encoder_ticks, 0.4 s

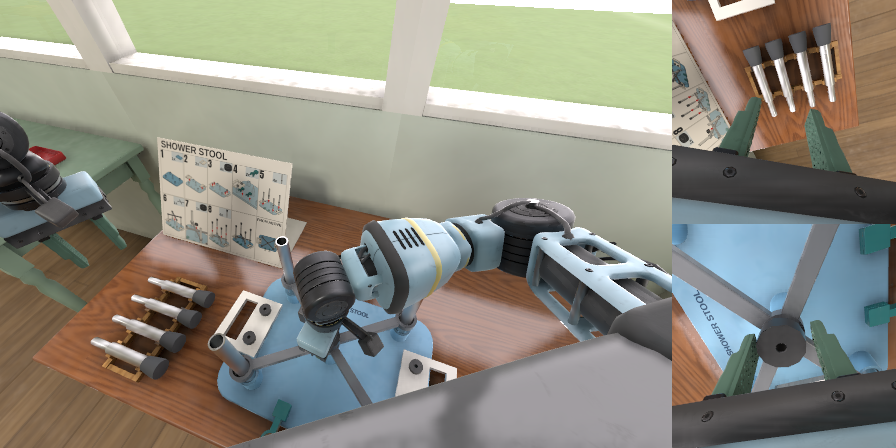R joints 90 23 -93 117 66 -90 43, 347 -47 129, 1 -1 -100, -79 62 -1, 52. L joints 101 50 -67 97 -96 105 -106, 517 298 303, -1 -1 -100, -48 88 0, 45. Torso joints 441. Base. Camera 171 -19 652, 65 -16 -74, -24 -97 0
3071,2306,994,3383,2797,1020,2540,52,3192,2614,1285,3149,959,3237,837,45,441,0,0,2048

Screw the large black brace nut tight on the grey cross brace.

3142,2298,924,3382,2835,1080,1979,52,3192,2614,1285,3149,960,3238,838,45,441,0,0,2048
